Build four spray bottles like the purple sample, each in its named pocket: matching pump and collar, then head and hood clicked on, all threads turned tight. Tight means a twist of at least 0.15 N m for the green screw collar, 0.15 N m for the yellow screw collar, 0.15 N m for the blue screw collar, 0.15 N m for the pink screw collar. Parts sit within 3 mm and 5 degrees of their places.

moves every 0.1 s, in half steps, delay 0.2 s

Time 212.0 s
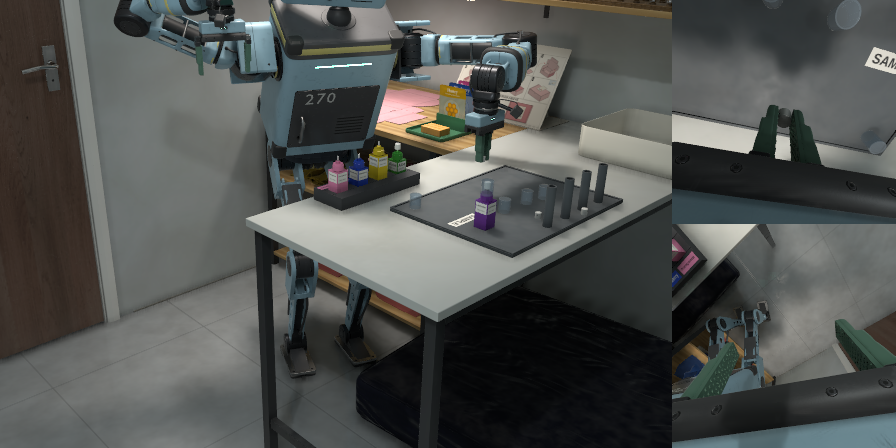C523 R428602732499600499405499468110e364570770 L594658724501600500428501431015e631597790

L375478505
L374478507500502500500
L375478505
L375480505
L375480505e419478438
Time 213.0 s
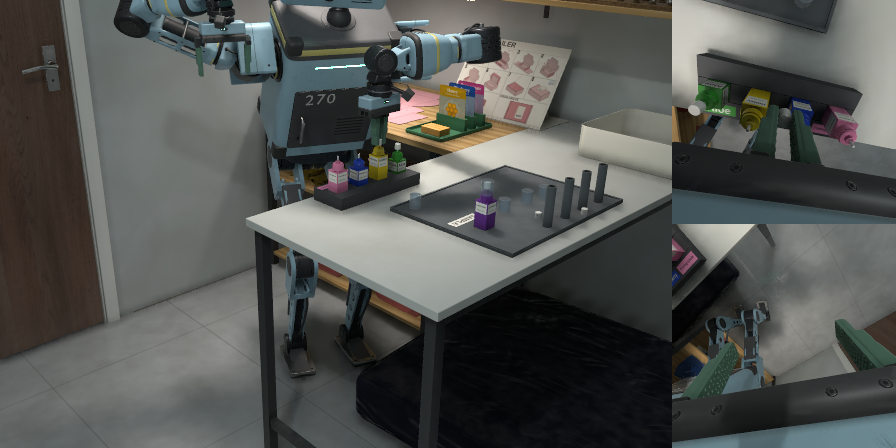C523 R428603732499600499405499468110e365570770 L527648726501600500426501433015e597588756

L485516501
hold
hold
hold
L500512500
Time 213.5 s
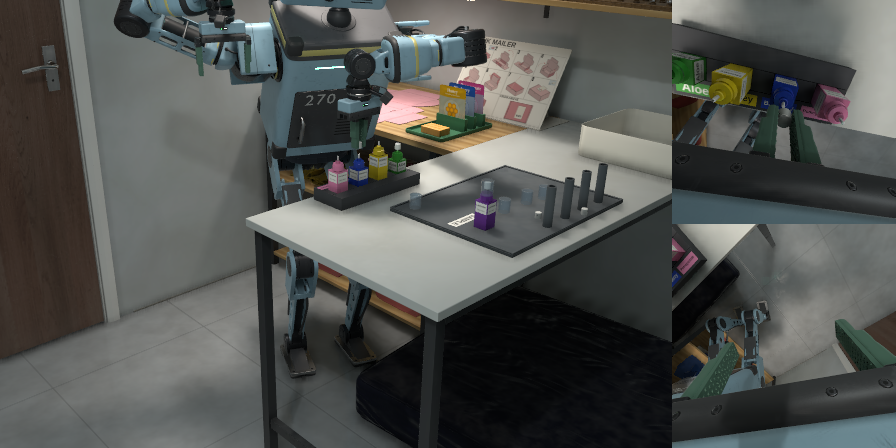C523 R428603732499600499405499468110e365570770 L517651726501600500426501433015e588589752

L502522499
L502520499
L500514500
L500518500
L500524500
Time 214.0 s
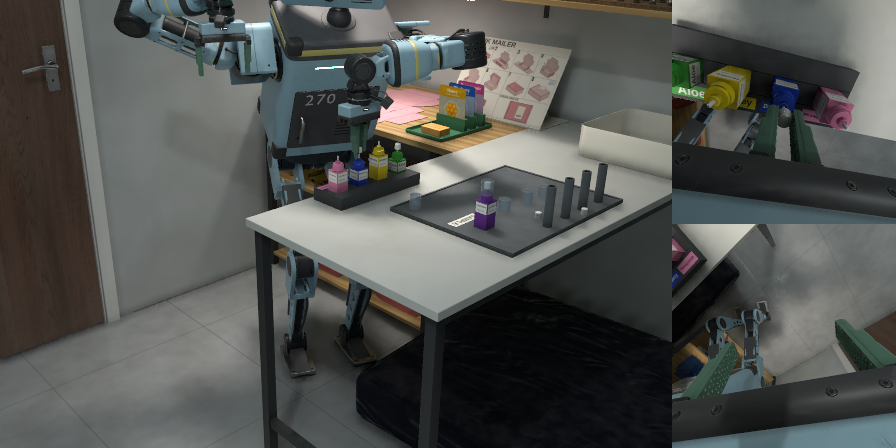C523 R428603732499600499405499468110e365570770 L517654726501600500426501433015e588591752

L500526500
L502532499
L502532499503500501500
L500528500
hold
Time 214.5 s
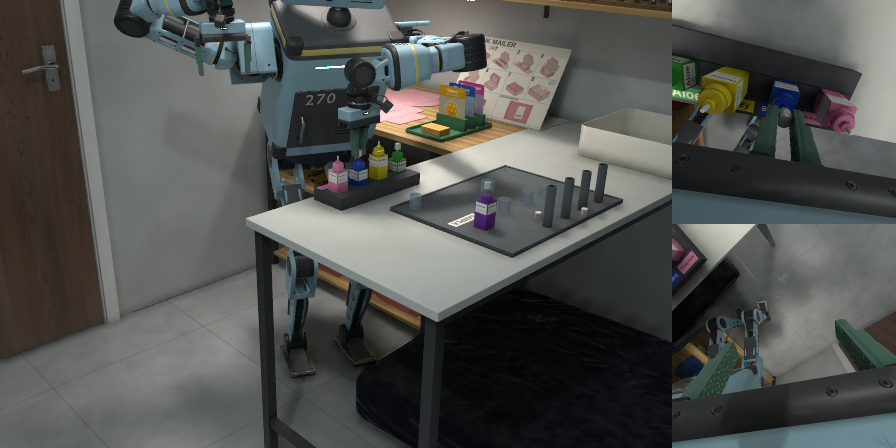C523 R428603733499600499405499468110e365570770 L517657726501600499426500433015e588593751

hold
L502514499
L502502499
L500494500
L500488500
L501488502
